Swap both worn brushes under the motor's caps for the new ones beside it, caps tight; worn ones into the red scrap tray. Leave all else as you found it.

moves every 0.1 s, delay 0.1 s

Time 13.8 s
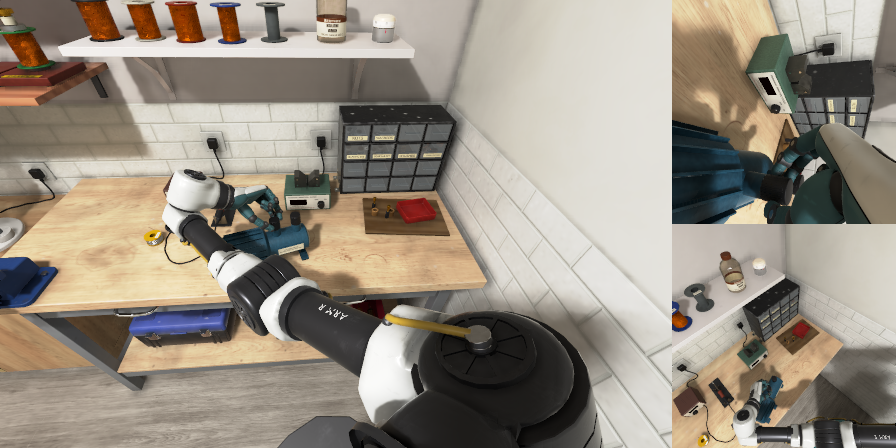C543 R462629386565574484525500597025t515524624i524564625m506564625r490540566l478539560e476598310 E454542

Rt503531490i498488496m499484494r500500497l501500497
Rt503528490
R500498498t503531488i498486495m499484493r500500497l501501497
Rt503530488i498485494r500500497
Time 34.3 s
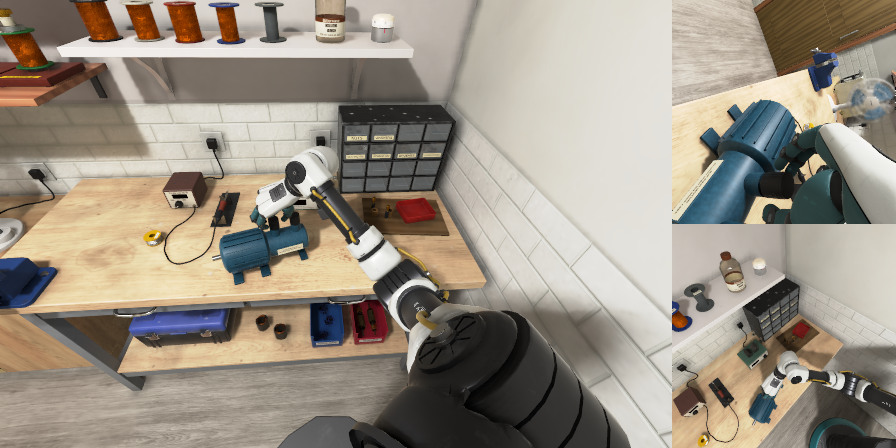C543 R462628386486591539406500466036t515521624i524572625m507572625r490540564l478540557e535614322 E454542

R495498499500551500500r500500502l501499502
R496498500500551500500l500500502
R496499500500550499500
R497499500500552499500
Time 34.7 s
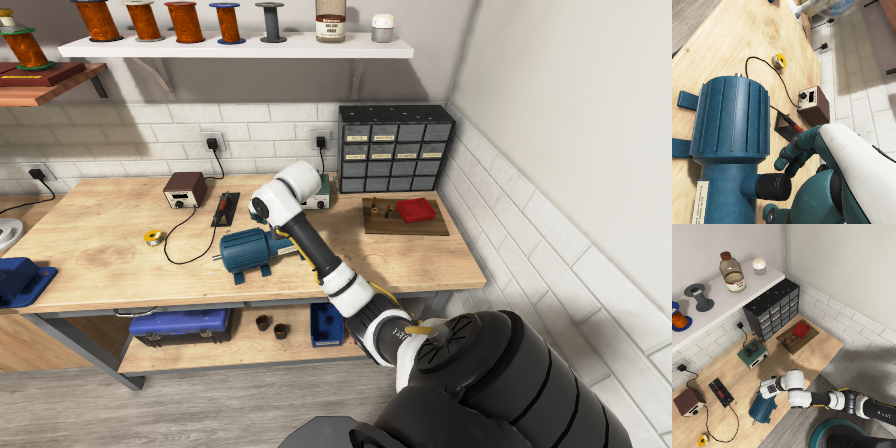C543 R462628386512591540405499531035t515522624i524572625m507572625r490540566l479539559e523624310 E454542

R497498500500552499500
R497499500500547499500
R497498500500538498500
R499499499500524498500
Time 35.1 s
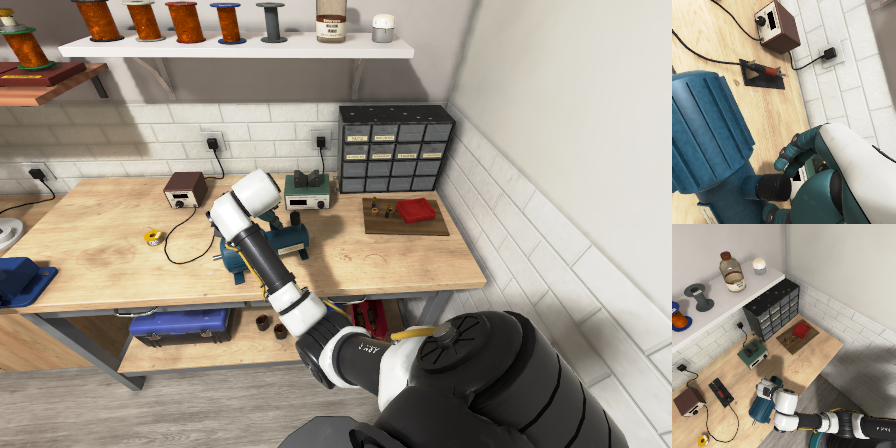C543 R462628386533591525442499581035t515522624i524572625m507572625r490540566l478539560e501624301 E454542

R499498499500512499500
hold
hold
hold
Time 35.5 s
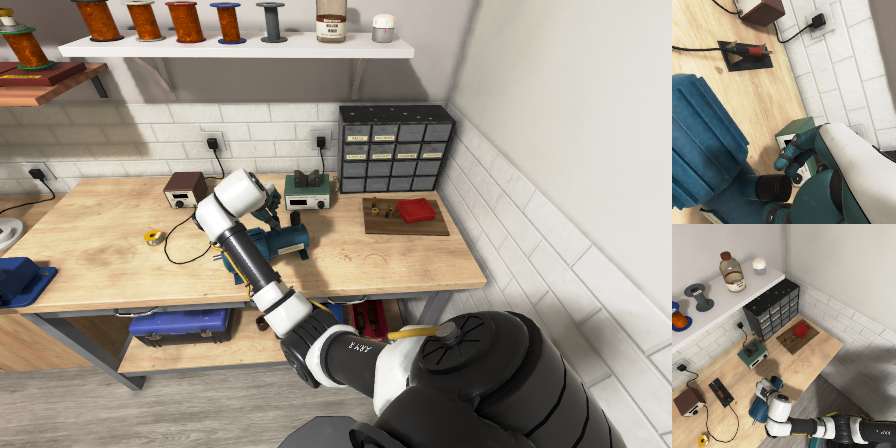C543 R462628386538591519456500590035t515522624i524572625m507572625r490540566l478539560e495622300 E454542

R500499499500508500500t500504500i500496500m500496500
R500499500500516500500
R499498500500519500500t500504500i500496500m500496500
R499497500500516500500t500504500i500496500m500496500
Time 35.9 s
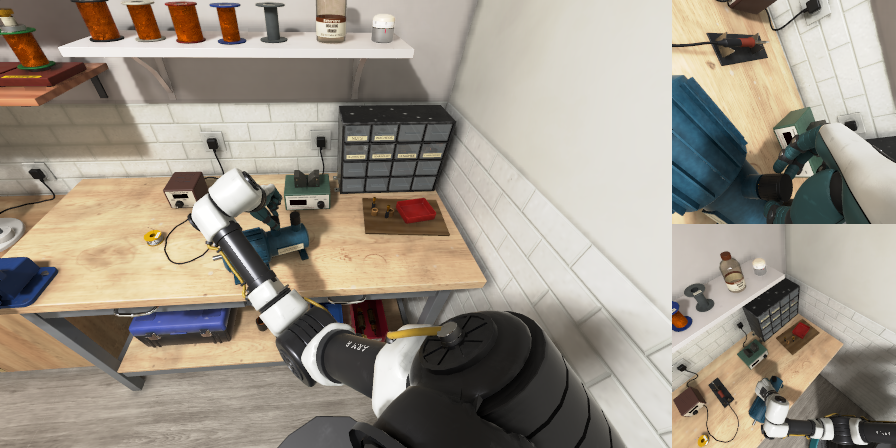C543 R462628386540591514467500594028t515525624i524568625m507569625r490540566l478539560e493621300 E454542

R500498499500511499500t500501500i500496500m500496500
Rt500499500i500496500m500496500
R500498498500491500500i500496500m500496500
R500498497500475500500i500501500m500496500
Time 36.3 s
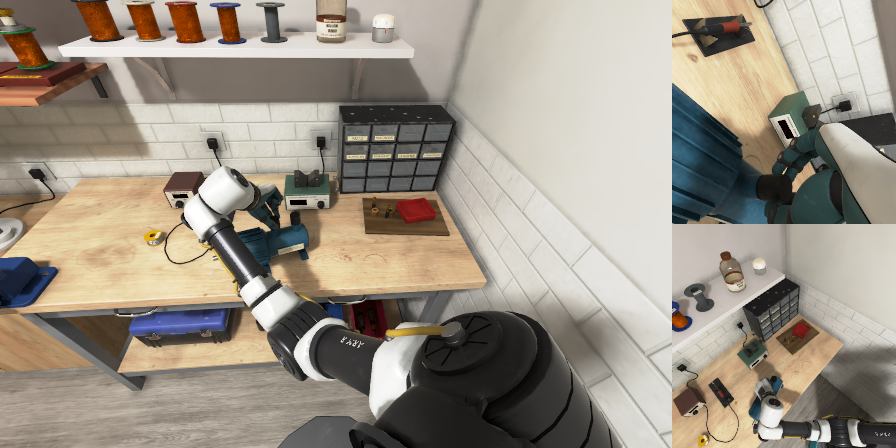C543 R462628386542590509479500598024t515525624i524564625m507564625r490540566l478539560e490618301 E454542

R502498495500458500500m500498500
R503498494500447500500t501508499i500496499m500498499r500500499l501500499
R503498495500444501500t501515497i499492498m499495498r500500497l501500497
R502498496500446501500t502518495i498489497m499493496
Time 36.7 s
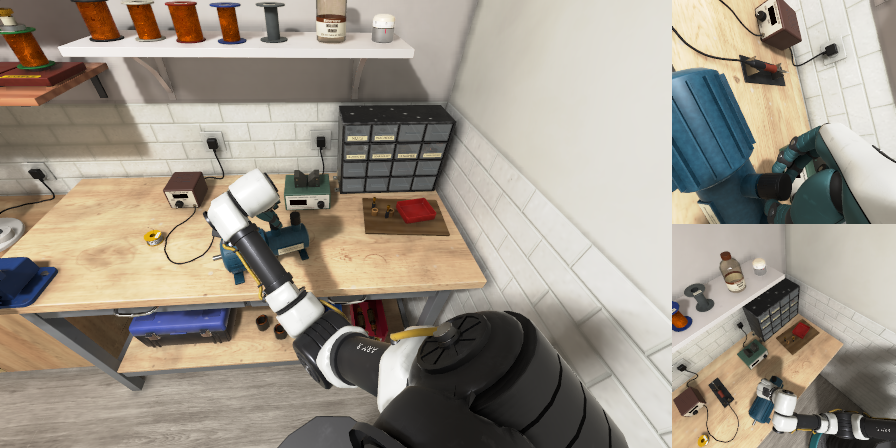C543 R463628386531590529431501572021t515528624i524565625m507562625r490540565l479539559e500624300 E454542

R502497496500449501500i498489497m500492496r500500497l501500497
R503497496500451500500t501516495i498487497m500492497r500500497
R503497497500451500500l500500498
R504497497499450500500r500500497l500500498
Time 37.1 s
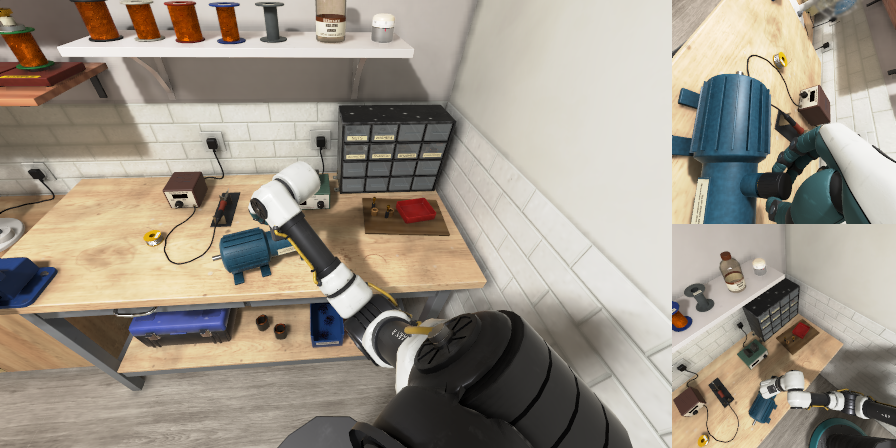C543 R462628386507590543401501515019t515529624i523565626m506561625r491540561l479539556e522624309 E454542

R505497498499448500500l500500498
R505496499499445500500t502517495i499488496r500500497l500501498
R505496500499443500500
R505495500499447500500
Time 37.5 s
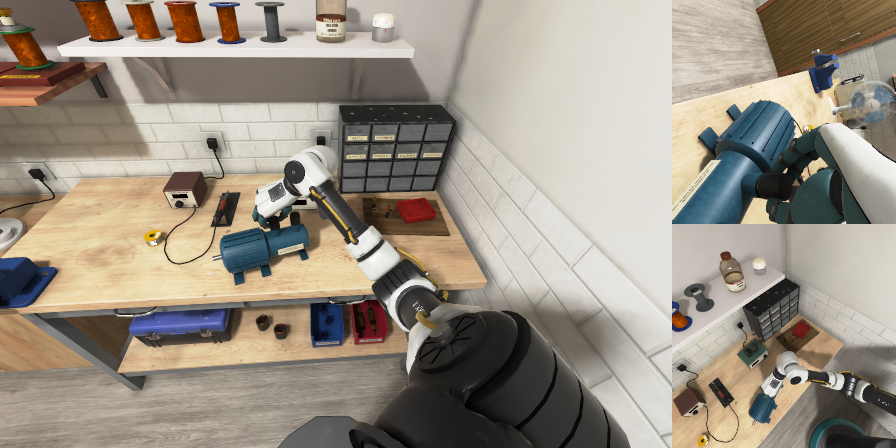C543 R462628386479590537414501449019t514529624i524564626m506561625r491540558l479540553e535614322 E454542

R505495500499456500500r499501499l500501498
R504495500499472500500
hold
R503495498500497499500r500502499
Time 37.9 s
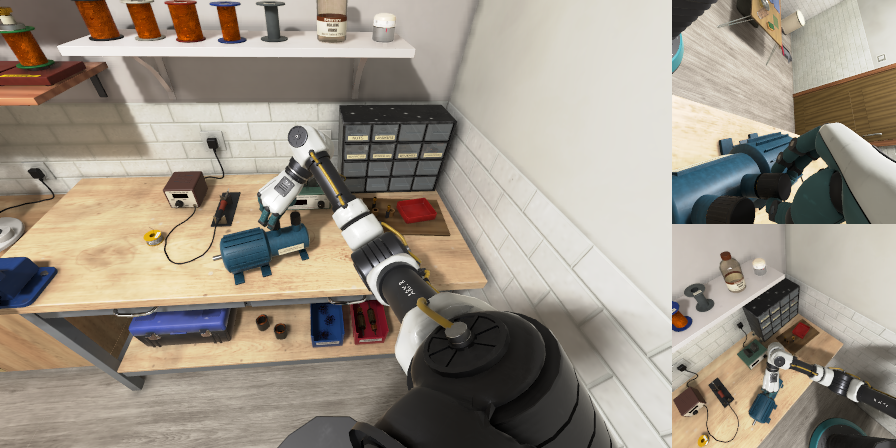C544 R463627385463590521450500413019t515529624i524564626m506561625r490541557l478541551e525604330 E454542

hold
R503495499500500499500
hold
hold
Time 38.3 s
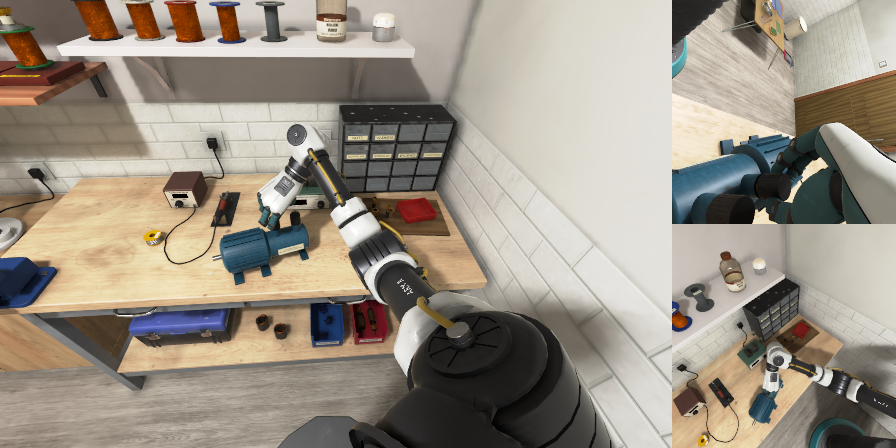C544 R462627385462590520452500413019t515529624i524564626m506561625r490542556l478541551e524603330 E454542

hold
R503497498t501510497i499493498m500495498
R503498498t500502500i500499500m500499500
R503499498500503499500t500498500i500502500m500502500
R503499499500506499500t500497500i500504500m500504500
R502499499500516499500t501493499i500508499m500510499r500499501l500499501
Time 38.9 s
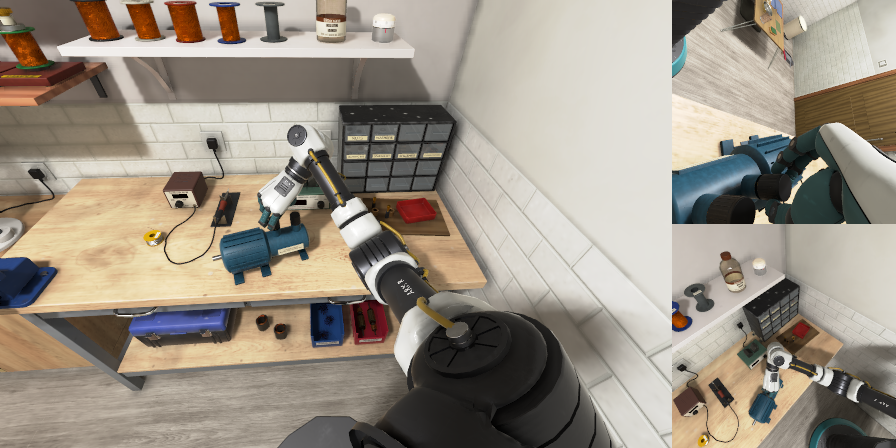C543 R462628385463590521450500413024t514526624i524566626m506563626r490542556l478541551e524603330 E454542

R501499498500526499500t501494500i500506500m500510499r500497503l501498503
R499499497500538499500t500498501r500499506l500499505
R497499496500546500500i499500500m500501500r500499505l500499503
R496498496500552501500t500501500l500500502
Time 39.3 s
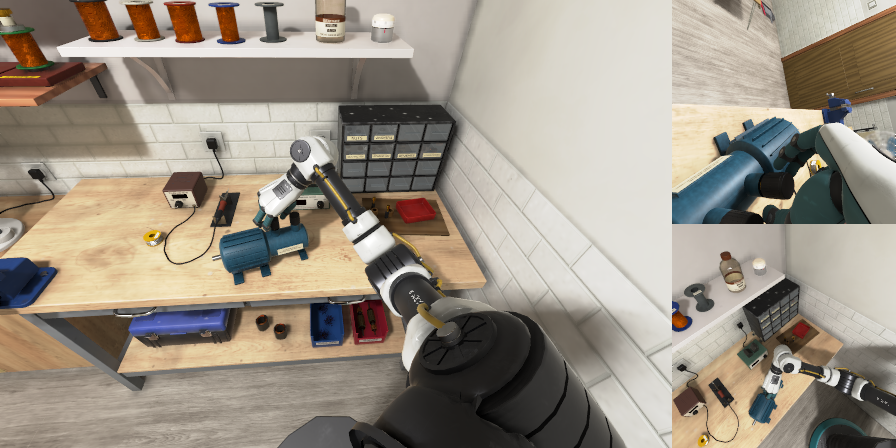C543 R463628386474591533423501437037t515521625i524573626m506573625r490540561l478540555e531608327 E454542

R495498497500552501500r500500502l500500502
R495498498500552501500r500500502
R495498499500551500500r500500502
R496498499501551500500r500500502l501500502
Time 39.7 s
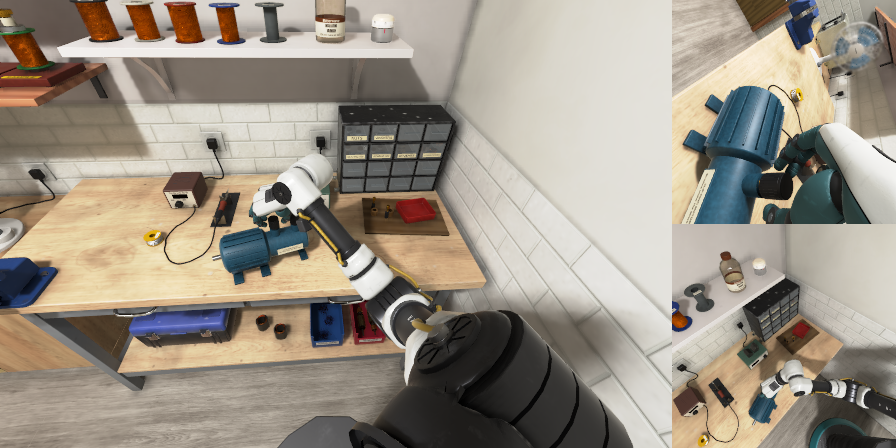C543 R462628386499591542400499499035t515522624i523572625m506572625r490540564l478539557e532619316 E454542

R496498500501551499500r500500502
R497499500500551499500
R497499501500551499500l500500501
R497499500500546499500
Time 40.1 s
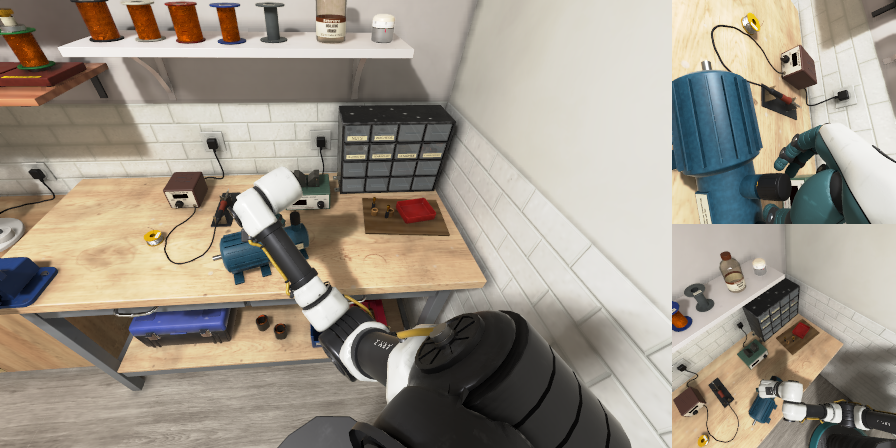C543 R462628386524591534420499560035t515522624i523572625m506572625r490540566l479539559e511626304 E454542

R497498500500539498500
R498498499500525498500
hold
hold
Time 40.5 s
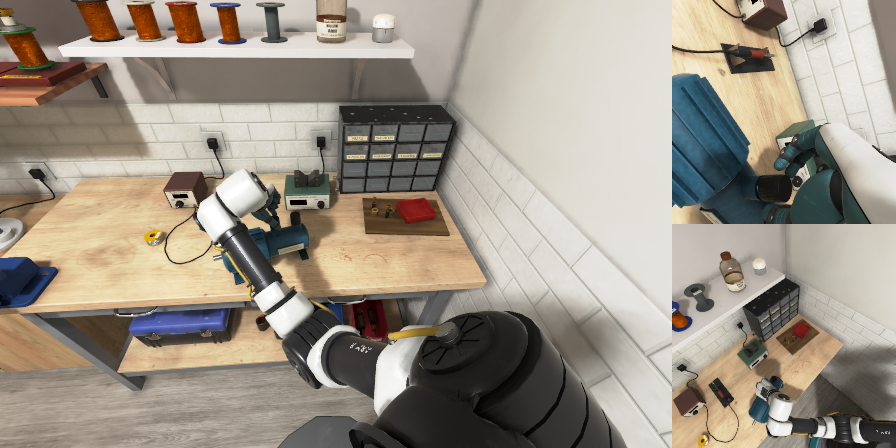C543 R462628386537591520455500589035t515522624i523572625m506572625r490540566l479539559e496622300 E454542

hold
hold
R500498499500509500500t500505500i500495500m500496500
R500498500500517500500
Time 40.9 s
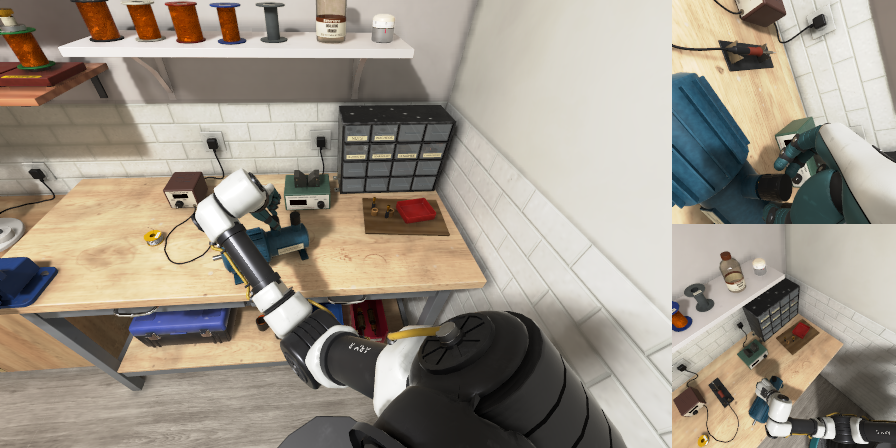C543 R462628386538590519455500589035t515522624i523572625m506572625r490540566l479539559e495622300 E454542

R499498500500520500500t500505500i500495500m500496500
R499498500500516500500t500504500i500495500m500496500
R500498500500511500500t500499500i500495500m500496500
Ri500497500m500496500
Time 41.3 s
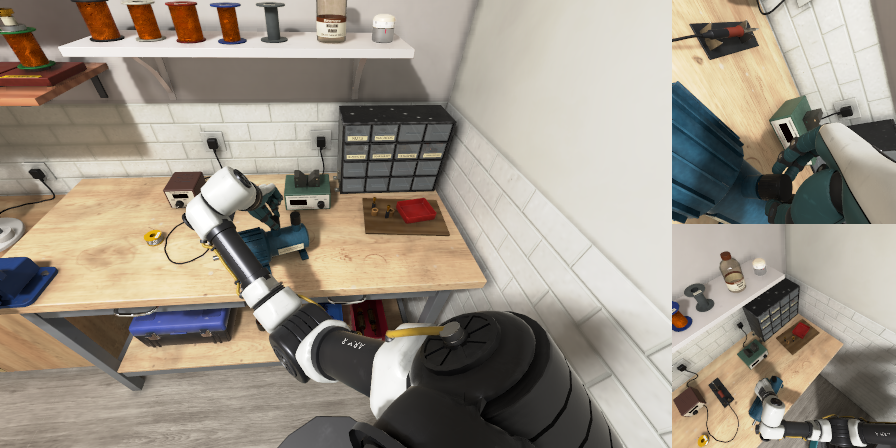C543 R462628386541591510477500597024t514526625i524565626m506566625r490540566l479539559e491619301 E454542

R500498498500490500500i500500499m500496501
R501498496500474500500m500496501
R502499495500458500500t501501500m500495500
R503498495500448500500t501504499i500498500m500498499
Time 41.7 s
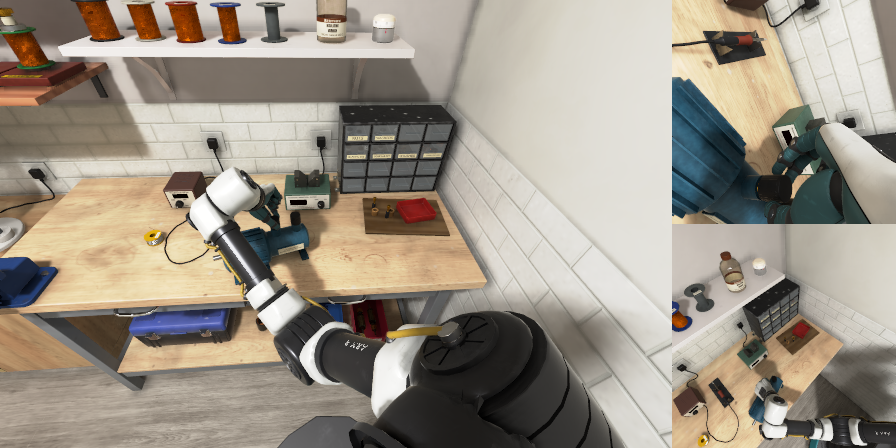C543 R463628386539591516460500592024t515525624i524565625m506562626r490540566l479539559e493620300 E454542

R502498495500445500500t501511498i499494499m500495497r500500498l500500499
R502498495500446501500t501517496i499491498m500493496r500500497l501500497
R503498496500449501500t501517495i499490497m500492496r500500497
R503498497500451501500t502517495i499489497m500492497r500500497l501501497
